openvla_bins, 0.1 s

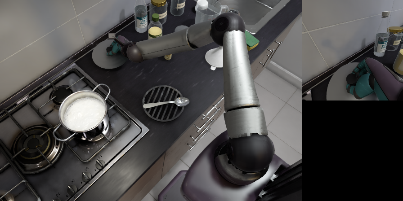R -187 -228 1144, -68 28 68, 17 -85 51, 11, tips 14 28 124, 15 63 125, 7 44 65, -10 41 58, -21 41 52. Camera 935, 1 -51 -86

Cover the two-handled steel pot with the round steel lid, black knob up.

128 128 127 128 128 128 0 129 128 128 128 128 128 128 129 128 128 128 128 128 128 128
